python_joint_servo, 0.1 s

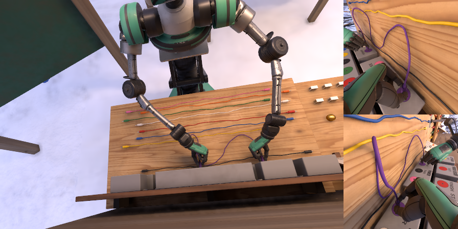R joints 53 16 -60 69 47 -36 -72, 653 8 49, 78 -8 -62, -5 98 -19, 3, tips 16 33 124, 16 57 126, 6 45 64, -10 43 57, -21 41 51. L joints 50 46 -52 69 82 -39 -115, 661 309 46, 78 22 -58, 3 92 38, 3, tips 16 -32 124, 17 -56 127, 6 -45 63, -10 -43 57, -21 -41 51. Torso joints 290. Base. Camera 750 26 1021, -37 -14 -92, 8 98 -18
right.servo_j([0.929, 0.286, -1.049, 1.197, 0.822, -0.625, -1.261])
right.gripper.move(0.003)
right.move_thumb(0.016, 0.033, 0.124)
right.move_index(0.016, 0.057, 0.126)
right.move_middle(0.006, 0.045, 0.064)
right.move_ring(-0.010, 0.043, 0.057)
right.move_little(-0.021, 0.041, 0.051)
left.servo_j([0.872, 0.803, -0.908, 1.202, 1.430, -0.682, -1.999])
left.gripper.move(0.003)
left.move_thumb(0.016, -0.032, 0.124)
left.move_index(0.017, -0.056, 0.127)
left.move_middle(0.006, -0.045, 0.063)
left.move_ring(-0.010, -0.043, 0.057)
left.move_little(-0.021, -0.041, 0.051)
torso.move(0.290)
base.move(0.000, 0.000, 0.000)

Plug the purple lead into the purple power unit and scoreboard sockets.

right.servo_j([0.935, 0.279, -1.050, 1.181, 0.834, -0.621, -1.273])
right.gripper.move(0.000)
right.move_thumb(0.017, 0.042, 0.121)
right.move_index(0.018, 0.048, 0.123)
right.move_little(-0.021, 0.041, 0.052)
left.servo_j([0.880, 0.791, -0.907, 1.181, 1.434, -0.685, -2.013])
left.gripper.move(0.000)
left.move_thumb(0.016, -0.041, 0.122)
left.move_index(0.018, -0.044, 0.123)
left.move_middle(0.006, -0.044, 0.063)
left.move_ring(-0.010, -0.043, 0.056)
